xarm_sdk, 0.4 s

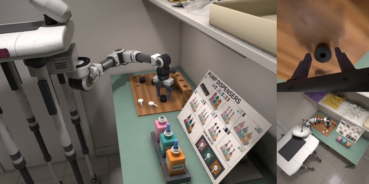R 685 -10 43, 0 0 -100, 68 -73 0, 57. Base. Camera 406 -1012 703, 11 85 -52, 98 -17 -6
arm.set_servo_cartesian([684.7, -9.8, 43.0, -180.0, -0.1, 43.2])
arm.set_gripper_position(440)
base.move(0.0, 0.0, 0.0)

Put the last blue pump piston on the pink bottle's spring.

arm.set_servo_cartesian([684.3, -8.9, 31.8, -180.0, 0.0, 43.2])
base.move(0.0, -0.1, 0.0)
